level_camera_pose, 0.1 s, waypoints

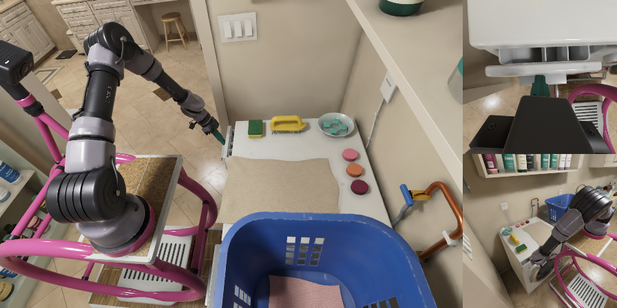R -152 835 793, 41 91 -10, -23 0 -97, 0. Camera 1639, -10 76 64, 99 13 0
R462709448541591490477500403000

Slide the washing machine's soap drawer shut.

R472709447541591490477500403000
